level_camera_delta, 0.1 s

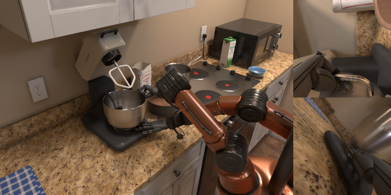R 18 753 851, -41 91 3, -91 -41 9, 24, tips 47 87 63, 22 120 81, 3 128 86, -15 121 82. L -40 614 984, -79 59 -18, 51 47 -72, 0, tips 11 -50 94, 19 -18 91, 5 -45 58, -9 -36 46. Camera 1670, 0 53 85, 100 0 0

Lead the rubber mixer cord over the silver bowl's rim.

R497502503500500500501t501500500i500501500m499503497r500500500 L500501501500500500500t505488492i503511490m500504499r500500501
